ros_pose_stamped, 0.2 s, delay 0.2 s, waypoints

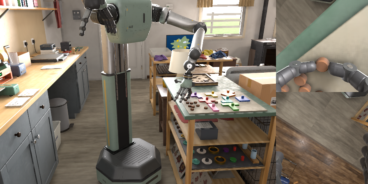R 430 -507 1294, 0 0 -100, 0 100 0, 126, tips 0 -75 145, 23 74 147, 0 74 147, -23 74 147. L 434 154 795, 1 -14 -99, -8 99 -14, 17, tips 0 18 129, 23 -99 132, 0 -16 131, -23 -103 129. Base. Camera 1276 -1068 1365, -69 64 -33, 69 73 -2
right_pose: {position: {x: 0.4299, y: -0.5066, z: 1.2943}, orientation: {x: 0.000, y: -1.000, z: -0.001, w: 0.001}}
right_gripper: {position: 0.1261}
right_thumb: {thumb_x: 0.0000, thumb_y: -0.0753, thumb_z: 0.1451}
right_index: {index_x: 0.0230, index_y: 0.0736, index_z: 0.1467}
right_middle: {middle_x: 0.0000, middle_y: 0.0736, middle_z: 0.1467}
right_ring: {ring_x: -0.0230, ring_y: 0.0736, ring_z: 0.1467}
left_pose: {position: {x: 0.4345, y: 0.1538, z: 0.7948}, orientation: {x: -0.042, y: 0.997, z: -0.068, w: 0.004}}
left_gripper: {position: 0.0168}
left_thumb: {thumb_x: 0.0000, thumb_y: 0.0181, thumb_z: 0.1294}
left_index: {index_x: 0.0230, index_y: -0.0994, index_z: 0.1320}
left_middle: {middle_x: 0.0000, middle_y: -0.0164, middle_z: 0.1312}
left_ring: {ring_x: -0.0230, ring_y: -0.1028, ring_z: 0.1289}
base: {forward: 0.0000, left: 0.0000, turn_left: 0.000}

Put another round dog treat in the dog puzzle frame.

right_pose: {position: {x: 0.4307, y: -0.5069, z: 1.2939}, orientation: {x: 0.000, y: -1.000, z: -0.001, w: 0.001}}
left_pose: {position: {x: 0.4339, y: 0.1540, z: 0.7939}, orientation: {x: -0.037, y: 0.997, z: -0.069, w: 0.004}}
left_gripper: {position: 0.0142}
left_thumb: {thumb_x: 0.0000, thumb_y: 0.0182, thumb_z: 0.1287}
left_index: {index_x: 0.0230, index_y: -0.0999, index_z: 0.1310}
left_middle: {middle_x: 0.0000, middle_y: -0.0134, middle_z: 0.1291}
left_ring: {ring_x: -0.0230, ring_y: -0.0988, ring_z: 0.1324}
base: {forward: -0.0001, left: 0.0000, turn_left: 0.000}
